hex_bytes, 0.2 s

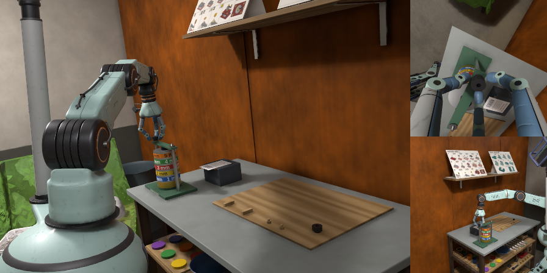R -245 283 1554, 1 100 7, 91 -4 42, 35, tips 0 -25 146, 22 13 147, -22 13 147. Base. Camera 498, -2 19 98, 99 12 0

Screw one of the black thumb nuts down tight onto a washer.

8008008008178062CCC1D800800800800800800800800800800800800
